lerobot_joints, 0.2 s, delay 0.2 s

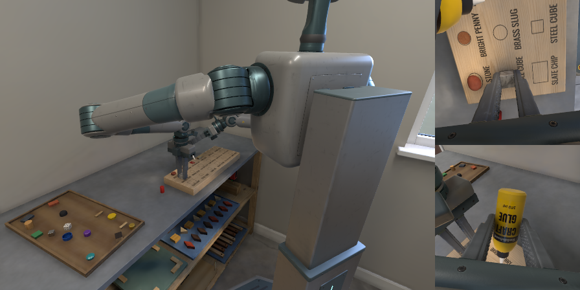R joints 51 18 -73 101 -123 38 14, 575 190 161, 20 85 -49, 89 -37 -27, 42. L joints 67 50 -96 119 65 -78 14, 475 249 51, 0 0 -100, -85 -52 0, 21. Torso joints 861. Base. Camera -415 515 614, 82 -41 -40, -44 -90 2
{"right_j1.pos": 50.8, "right_j2.pos": 18.4, "right_j3.pos": -72.9, "right_j4.pos": 100.7, "right_j5.pos": -122.6, "right_j6.pos": 38.0, "right_j7.pos": 14.3, "right_grip.pos": 33, "left_j1.pos": 67.4, "left_j2.pos": 50.3, "left_j3.pos": -95.7, "left_j4.pos": 119.3, "left_j5.pos": 65.5, "left_j6.pos": -77.7, "left_j7.pos": 13.9, "left_grip.pos": 16, "t1.pos": 860.8, "forward.pos": 0.0, "left.pos": 0.0, "turn_left.pos": 0.0}

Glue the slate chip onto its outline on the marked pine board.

{"right_j1.pos": 50.9, "right_j2.pos": 18.4, "right_j3.pos": -72.9, "right_j4.pos": 100.6, "right_j5.pos": -122.6, "right_j6.pos": 38.0, "right_j7.pos": 14.2, "right_grip.pos": 30, "left_j1.pos": 67.3, "left_j2.pos": 50.3, "left_j3.pos": -95.8, "left_j4.pos": 119.4, "left_j5.pos": 64.9, "left_j6.pos": -77.8, "left_j7.pos": 14.2, "left_grip.pos": 36, "t1.pos": 860.8, "forward.pos": 0.0, "left.pos": 0.0, "turn_left.pos": 0.0}
